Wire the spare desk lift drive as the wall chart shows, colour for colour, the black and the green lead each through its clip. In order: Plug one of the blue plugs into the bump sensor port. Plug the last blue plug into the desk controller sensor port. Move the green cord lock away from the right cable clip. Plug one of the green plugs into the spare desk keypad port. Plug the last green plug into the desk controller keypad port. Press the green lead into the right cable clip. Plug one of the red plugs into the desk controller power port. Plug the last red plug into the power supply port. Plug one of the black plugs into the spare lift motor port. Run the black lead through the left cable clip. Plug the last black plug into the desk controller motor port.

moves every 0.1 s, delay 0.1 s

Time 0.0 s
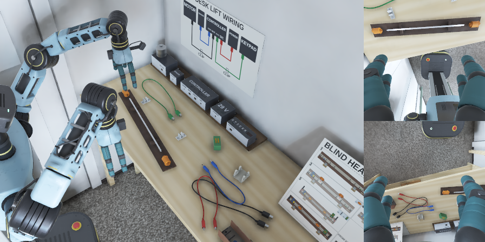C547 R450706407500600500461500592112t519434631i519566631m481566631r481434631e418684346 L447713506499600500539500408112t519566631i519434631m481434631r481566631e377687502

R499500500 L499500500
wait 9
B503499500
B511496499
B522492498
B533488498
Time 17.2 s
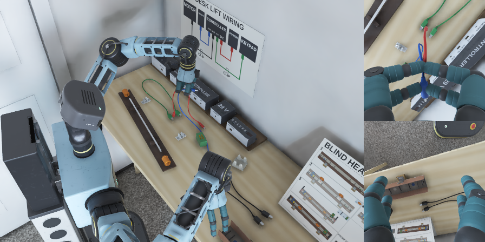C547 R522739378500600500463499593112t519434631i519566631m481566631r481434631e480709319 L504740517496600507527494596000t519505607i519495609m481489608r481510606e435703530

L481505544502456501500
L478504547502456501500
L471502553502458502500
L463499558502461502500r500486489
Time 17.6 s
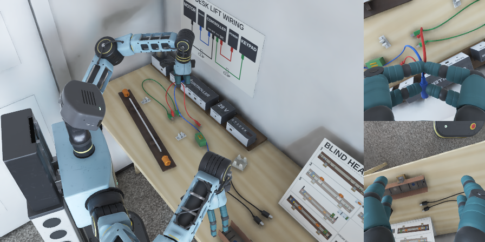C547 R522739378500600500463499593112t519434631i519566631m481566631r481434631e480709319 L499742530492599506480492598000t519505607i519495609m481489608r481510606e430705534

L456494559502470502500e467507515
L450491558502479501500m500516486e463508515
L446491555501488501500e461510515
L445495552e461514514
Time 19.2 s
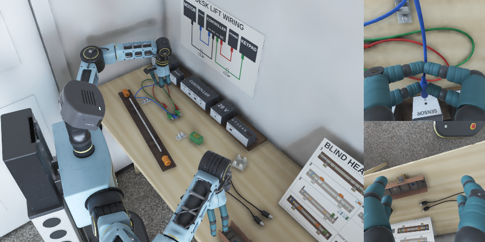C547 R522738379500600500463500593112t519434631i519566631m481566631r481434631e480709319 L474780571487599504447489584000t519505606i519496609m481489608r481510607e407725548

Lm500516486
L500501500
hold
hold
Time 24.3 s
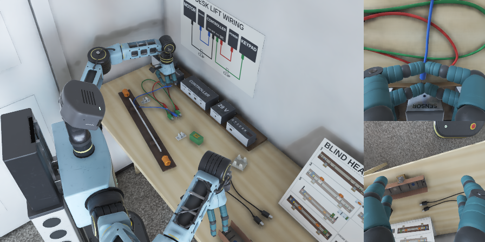C547 R522738378500600500463500593112t519434631i519566631m481566631r481434631e480709319 L481782576494600496443500582000t519506607i519495607m481495608r481506608e414726547

R499479499e501478500 L499478500t500501501i500499501m500499500r500501500e501477500
R499472499e501472501 L499472500t500501500i500499500m500499500e501472500
R499466500e500467502 L499465500e501469500
R499463500e500465503 L499463499e501468499
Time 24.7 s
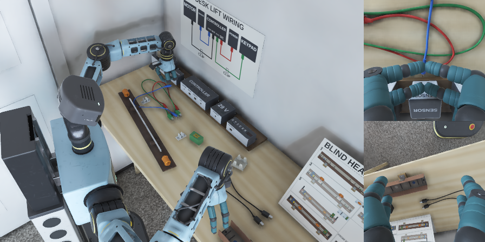C547 R522733378500600500463500593112t519434631i519566631m481566631r481434631e480703319 L481776576494600496443500582000t519508608i519494608m481493608r481507608e414721547

R499465500e500467502 L499464499t500497497i500505496m500505496r500495496e501469500
R499468499e500468502 L499467499t500493494i500511491m500511491r500489491e501469500
R499469499e501469501 L499469499t500490491i500515486m500515486r500485486e501470500
R499470499e501469501 L499469500t500494495i500510491m500510491r500490491e501469500
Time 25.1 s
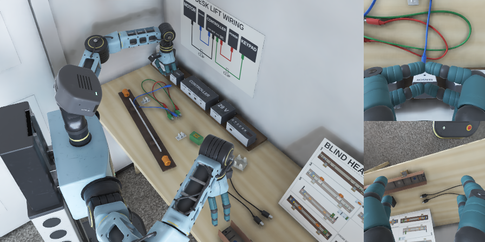C547 R522722379500600500463500593112t519434631i519566631m481566631r481434631e480693320 L481765576494600496443500582000t519507607i519495607m481495607r481506607e414711547

R499469499e501469501 L499469500t500497498i500505496m500505495r500495495e501469500
R499470499e501469501 L499469500t500501501i500500499m500500499r500500499e501469500
R499470499e501469501 L499469499t500503502i500497502m500497501r500503501e501469500
R499470499e501469501 L499470499i500497501m500497501e501469500
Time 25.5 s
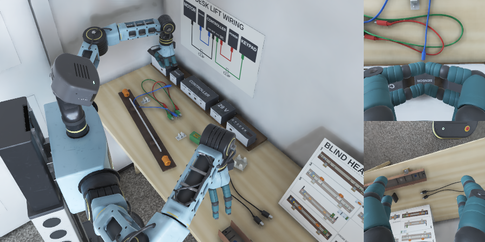C547 R522712379500600500463500593112t519434631i519566631m481566631r481434631e480684320 L481756576494600496443500582000t519507606i519495607m481494607r481506607e414701547

R499469499e500469501 L499469499e501469500
R499470499e501470501 L499470499t500497498i500504497m500504497r500496497e501470500
R499470499e501470501 L500470499t500492494i500511491m500511491r500489491e501470500
R499469499e501469501 L499469499t500489491i500516486m500515487r500485487e501470500
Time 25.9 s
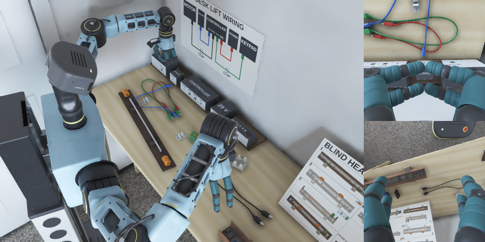C547 R522703378500600500463500593112t519434631i519566631m481566631r481434631e480674320 L481746576494600496443500582000t519509608i519493607m481492607r481508607e414692547

R499470499e500469501 L499469499t500492494i500512490m500512490r500488490e501470500
R499471499e500470501 L499470499t500496497i500507495m500507495r500493495e501471500
R499475500e501472500 L499475500t500499499i500502498m500502498r500498498e501472500
R499481500e501477499 L499481500t500503502i500497502m500497502r500503502e501476500
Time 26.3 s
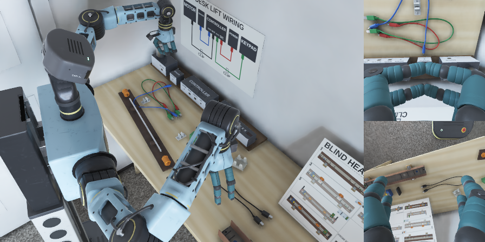C547 R522694378500600500463500593112t519434631i519566631m481566631r481434631e480665320 L481737575494600496443500582000t519506606i519496605m481495605r481505606e414683547

L499488500t500503502i500496502m500496502r500504502
hold
Lt500500499i500500499m500499500r500500499
R499498499 Lt500494496i500508494m500508494r500492494
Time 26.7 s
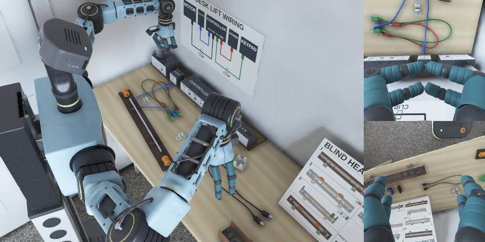C547 R522689379500600500463500593112t519434631i519566631m481566631r481434631e480659319 L481732576494600496443500582000t519509608i519493607m481492607r481509607e414677547

Lt500490492i500514488m500514488r500486488
Lt500490493i500514488m500514488r500486488
Lt500494496i500509493m500509493r500491493
Lt500498498i500504497m500504497r500496497
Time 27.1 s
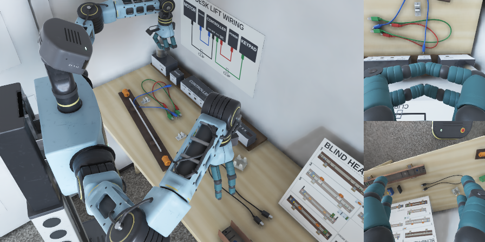C547 R522689379500600500463500593112t519434631i519566631m481566631r481434631e480659319 L481732576494600496443500582000t519506606i519496605m481495605r481505605e414677547

Lt500501500i500499500m500499500r500501500 B497493500
Lt500504502i500496503m500496503r500505503 B492480500
Li500496502m500496502 B487468500
Lr500503502 B485465500
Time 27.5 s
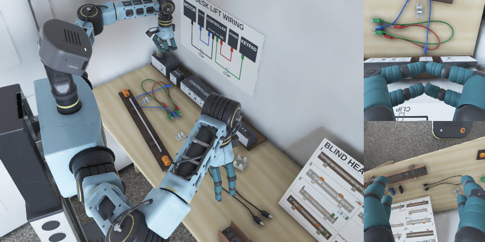C547 R522689377500600499463500593112t519434631i519566631m481566631r481434631e480659316 L481733574494600495443501582000t519508607i519494606m481493606r481507606e413677544

Lt500496498i500504497m500504497r500496497 B488472500
Lt500491494i500512491m500512491r500488491
Lt500488492i500516487m500516487r500484487
Lt500493495i500511492m500510492r500489492
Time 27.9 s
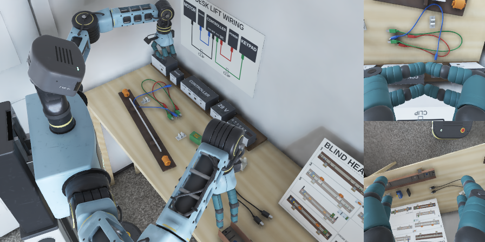C547 R521689360500600501463499593112t519434631i519566631m481566631r481434631e480659304 L481731558494600497443499582000t519507606i519496605m481495605r481506605e413677532

Lt500497498i500506496m500505496r500495496
L499496495t500500501i500501500m500501500r500499500
Lt500503502i500496503m500496503r500504503
Lt500503501i500496502m500496502r500504502
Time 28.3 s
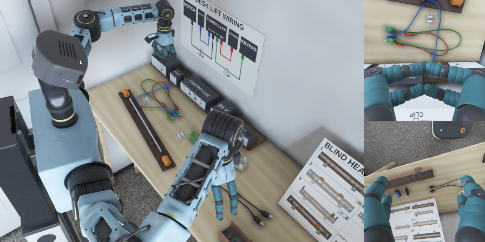C547 R522689365500600500463500593112t519434631i519566631m481566631r481434631e480659304 L481733562494600496443500582000t519507607i519496606m481495605r481506605e413677532

hold
Lt500498498i500503498m500502498r500497498
Lt500492495i500511492m500510492r500490492
Lt500488492i500516486m500516487r500484487
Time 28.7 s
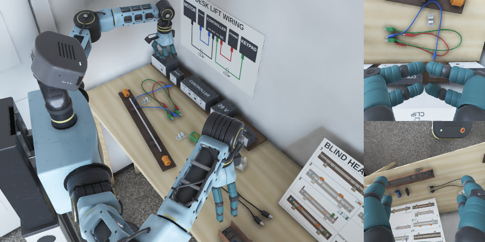C547 R522689364500600500463500593112t519434631i519566631m481566631r481434631e480659304 L481732561494600496443500582000t519509607i519494607m481492606r481508607e413677532

Lt500491493i500513488m500513489r500487489
Lt500495496i500508493m500507494r500493494
Lt500499499i500504497m500503498r500497498
Lt500500501i500501501m500500501r500500501
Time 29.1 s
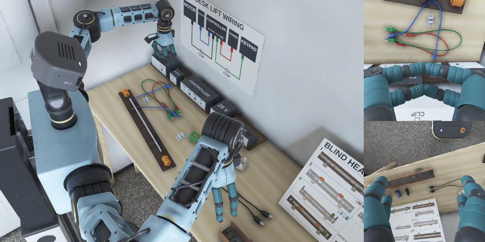C547 R521689363500600500463500593112t519434631i519566631m481566631r481434631e480659304 L481732560494600496443500582000t519506606i519496605m481495605r481505605e413677532

Lt500515517i500486517m500486518r500514518
Lt500537526i500459527m500460527r500539527
Lt500555522i500441523m500442523r500557523
Lt500548508i500446510m500448510r500552510
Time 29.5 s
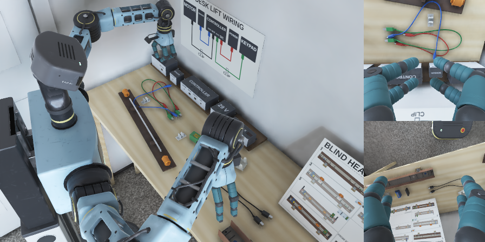C547 R522689364500600500463500593112t519434631i519566631m481566631r481434631e480659304 L481732561494600496443500582039t519530629i519475627m481474627r481526627e413677532

Lt500527499i500467499r500533500
Lm500487497r500514497
Lt500502499i500496498m500496499r500504499
Lt500499500i500500499m500501500r500499500
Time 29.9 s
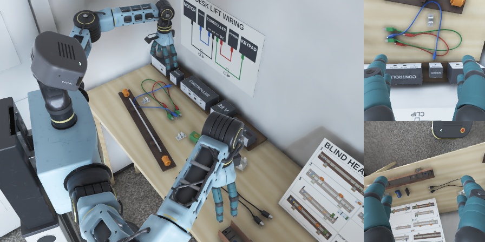C547 R522689364500600500463500593112t519434631i519566631m481566631r481434631e480659304 L481732561494600496443500582112t519568631i519432631m481432631r481568631e413677532

L494505499t500487500i500512500m500512500r500487500
L487515499501501499500i500513500m500513500
L476529499501503498500
L466541499502504497500t500491499i500510499m500510499r500491499
L458550500502505497500t500490500i500511500m500511500r500490500
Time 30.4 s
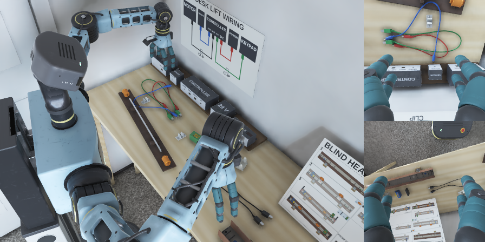C547 R522689363500600500463500593112t519434631i519566631m481566631r481434631e480659304 L478736560495600497443500582095t519555632i519444631m481444631r481556632e410678533

L455554499502505496500t500489500i500511500m500512500r500489500
L453556498502505497500t500489500i500512500m500512500r500489500
L453555498501504497500t500489500i500511500m500512500r500490500
L456550498501503498500t500489500i500511500m500512500r500489500
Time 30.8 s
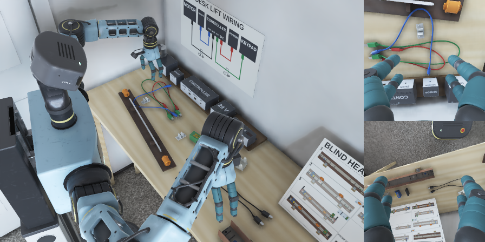C547 R521689364500600500463500593112t519434631i519566631m481566631r481434631e480659304 L465752561498600499448500585071t519543632i519456631m481456631r481545632e395687534

L462542499t500489500i500512500m500512500r500489500
L472530499t500488500i500512500m500512500r500489500
Lt500488500i500512500m500512500r500488500
L492507499t500487500i500512500m500513500r500487500
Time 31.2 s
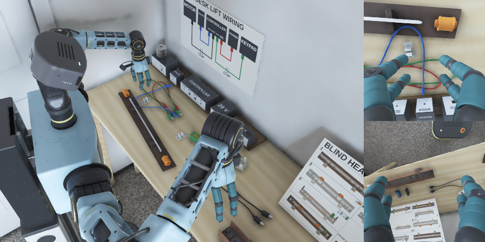C547 R521689364500600500463500593112t519434631i519566631m481566631r481434631e480659304 L453767560500600500450500587044t519529632i519469631m481470631r481533632e384694531

Lt500494500i500512500m500511500r500487500
Lt500494500i500506500m500506500r500493500
Li500505500m500504500r500494500
Lt500492498i500508497m500509497r500491497
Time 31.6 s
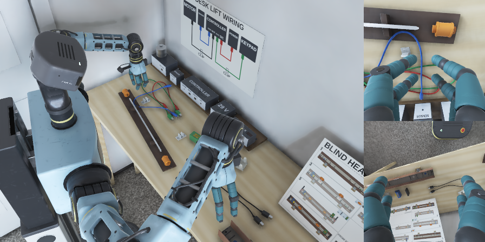C547 R522689364500600500463500593112t519434631i519566631m481566631r481434631e480659304 L451769560500600500450500587021t519518632i519482631m481482631r481519632e383695531

L500504498500499500500t500499500i500502500m500501500r500497500
L500512497500497500500r500499500
L501523495500495500500m500497501
L501533494500493500500t500501500
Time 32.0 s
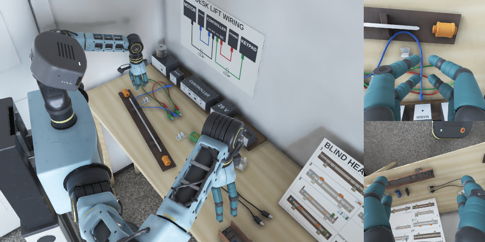C547 R521689364500600500463500593112t519434631i519566631m481566631r481434631e480659304 L451770560500600500449500586013t519514631i519485631m481486631r481515631e383695531

L501536494500493500500
L500533496
L499527497500497500500
L499521498
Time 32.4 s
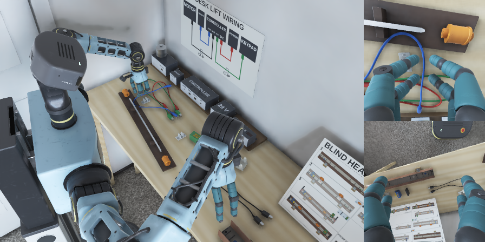C547 R522689364500600500463500593112t519434631i519566631m481566631r481434631e480659304 L451780559499600500443500583015t519515631i519484631m481484631r481515631e387694532

L499514499
L499508499
Lt500495500i500505500m500505500r500495500
hold
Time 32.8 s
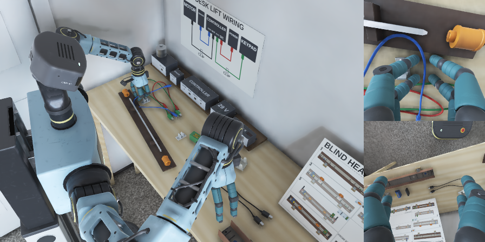C547 R521689363500600500463500593112t519434631i519566631m481566631r481434631e480659304 L451785558500600500442500582015t519516631i519485631m481485631r481515631e390693533

Li500505500
Lt500494500i500505500m500505500r500495500
Lt500495500i500505500m500505500r500495500
Lt500495500i500505500m500505500r500495500
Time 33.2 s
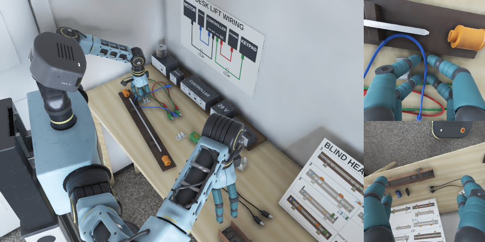C547 R522689363500600501463499593112t519434631i519566631m481566631r481434631e480659304 L452785558499600500442500582008t519511631i519487631m481489631r481512631e390693533

Lt500494500i500506500m500505500r500495500
Lt500494500i500506500m500505500r500494500
Lt500494499m500506499
L498507500500500500500t500494499i500507499m500507499r500492499
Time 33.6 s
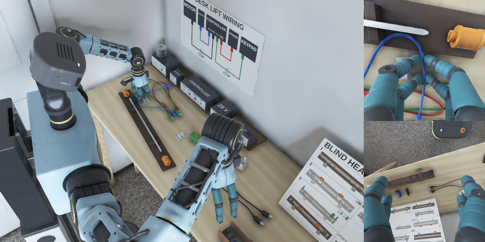C547 R521689363500600501463499593112t519434631i519566631m481566631r481434631e480659304 L452784558500600500442500582000t518506632i519490632m481492632r481510632e390693533

L498507500t500497498i500504498m500504498r500496498
Lt500487494i500519491m500518491r500481491
Lt500478487i500532481m500531480r500468480
Lt500473482i500538472m500538471r500461471
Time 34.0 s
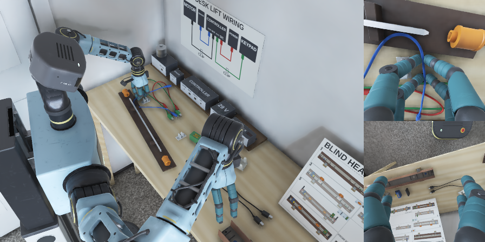C547 R521689363500600501463499593112t519434631i519566631m481566631r481434631e480659304 L452784558500600501442500582000t518505632i519490632m481493633r481510633e389694533

Li500537473r500461472
Lt501475483m500537472
Lt501476484
hold
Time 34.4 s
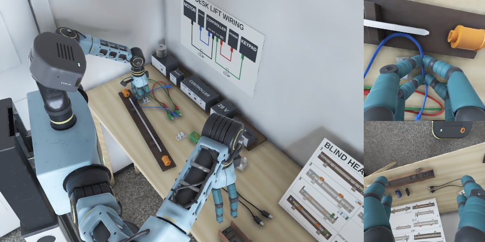C547 R521689363500600501463499593112t519434631i519566631m481566631r481434631e480659304 L452785558500600501442500582000t518502631i519492631m481495631r481508632e389694533

hold
L498498500
L499489501
L503476504500502500500
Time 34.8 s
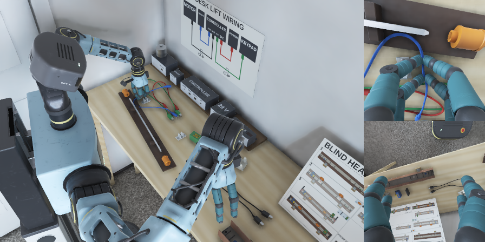C547 R522689363500600500463499593112t519434631i519566631m481566631r481434631e480659304 L452784558500600500442500582000t518502631i519492631m481494631r481508632e389694533

L509463506500503500500
L515454509500505500500
L521450511500506500500
L526449512500509500500
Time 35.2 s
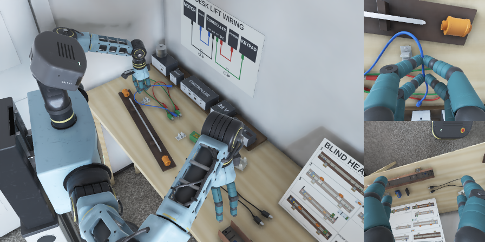C547 R521689364500600500463500593112t519434631i519566631m481566631r481434631e480659304 L454776560500600500444500583000t518502631i519492631m481494631r481508632e388693532

L529450510500511500500
L532451505500513500500
L535453499500515500500
L536454491500518500500
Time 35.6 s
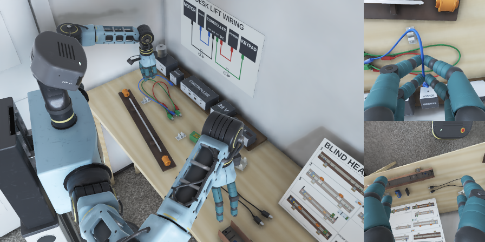C547 R522689364500600500463500593112t519434631i519566631m481566631r481434631e480659304 L462760564500600500453500588000t518502631i519492631m481495631r481508632e393690533

L535456483500520500500
L532458475500521500500
L530459469500522500500
L528460465500523500500
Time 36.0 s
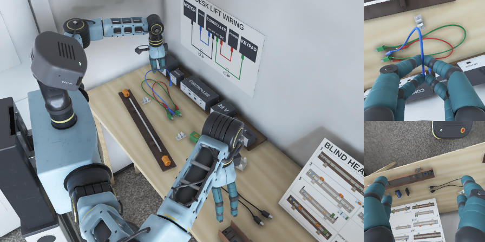C547 R522689364500600500463500593112t519434631i519566631m481566631r481434631e480659304 L475745559500600500475500597000t518502631i519492631m481494631r481508632e401685534

L527461463500523500500
L527461463500523500500
L526462463500522500500
L523466468500520500500
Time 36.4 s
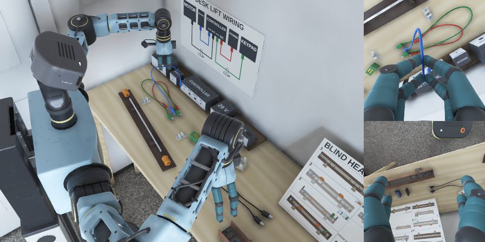C547 R522689364500600500463500593112t519434631i519566631m481566631r481434631e480659304 L484733548500600500499500600000t518502631i519492631m481494631r481507632e407681534

L518473473500516500500
L511482483500511500500
hold
L502496496
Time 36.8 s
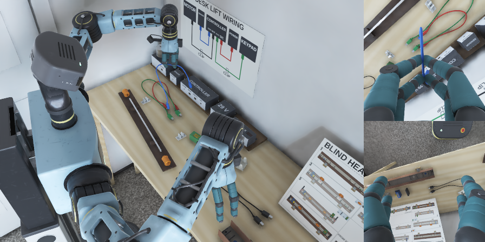C547 R522689363500600500463500593112t519434631i519566631m481566631r481434631e480659304 L489725540500600500516500599000t518502631i519492631m481494631r481507632e413677532

hold
hold
hold
hold
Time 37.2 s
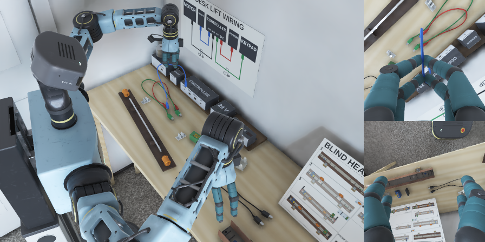C547 R522689364500600500463500593112t519434631i519566631m481566631r481434631e480659304 L490724539500600500517500598000t518502631i519492631m481494631r481507632e414677532

hold
hold
hold
hold
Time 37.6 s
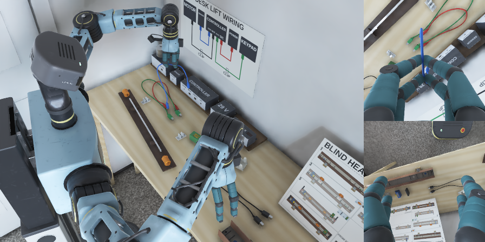C547 R522689363500600500463500593112t519434631i519566631m481566631r481434631e480659304 L490724539500600500517500598000t518502631i519492631m481494631r481507632e414677532

hold
hold
hold
hold
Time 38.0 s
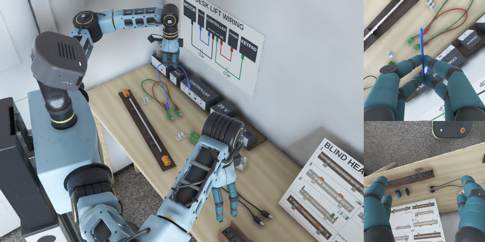C547 R522689363500600500463500593112t519434631i519566631m481566631r481434631e480659304 L490724539500600500517500598000t518502631i519492631m481494631r481507632e414677532

hold
hold
hold
hold
